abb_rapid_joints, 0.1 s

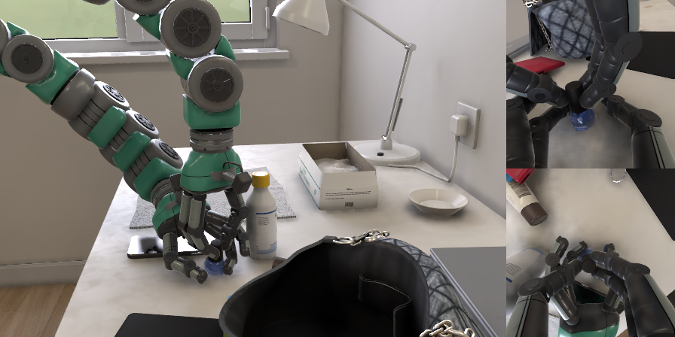R joints -21 15 30 14 -41 23 156, 660 -382 50, -2 1 -100, -97 -24 1, 9, tips 0 -18 144, 12 8 146, -12 7 146. L joints -63 26 27 13 74 19 -50, 651 -391 20, 7 -92 -38, -98 1 -22, 38, tips 0 19 146, 12 -51 147, -12 -20 146. Camera 407 -1041 390, 41 86 -30, 90 -44 -2
T_ROB_R: MoveAbsJ [-21.2,14.9,29.7,14.0,-40.8,22.8,155.9], vmax, fine, tool0;
T_ROB_R: g_MoveTo 8.6;
T_ROB_R: Set_thumb [0.0,-18.2,144.5];
T_ROB_R: Set_index [11.5,7.6,146.1];
T_ROB_R: Set_middle [-11.5,7.5,145.6];
T_ROB_L: MoveAbsJ [-62.6,25.7,26.7,12.7,74.2,19.4,-50.5], vmax, fine, tool0;
T_ROB_L: g_MoveTo 37.9;
T_ROB_L: Set_thumb [0.0,19.1,145.8];
T_ROB_L: Set_index [11.5,-51.5,146.5];
T_ROB_L: Set_middle [-11.5,-20.5,146.4];

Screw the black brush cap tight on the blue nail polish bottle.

T_ROB_R: MoveAbsJ [-21.1,15.0,29.8,14.1,-41.4,22.5,156.7], vmax, fine, tool0;
T_ROB_R: g_MoveTo 0.0;
T_ROB_R: Set_thumb [0.0,2.5,135.0];
T_ROB_R: Set_index [11.5,-10.5,136.9];
T_ROB_R: Set_middle [-11.5,-8.6,138.1];
T_ROB_L: MoveAbsJ [-62.7,25.5,27.0,12.9,73.9,19.2,-50.9], vmax, fine, tool0;
T_ROB_L: g_MoveTo 44.3;
T_ROB_L: Set_thumb [0.0,27.6,145.3];
T_ROB_L: Set_index [11.5,-54.5,146.5];
T_ROB_L: Set_middle [-11.5,-22.5,144.9];
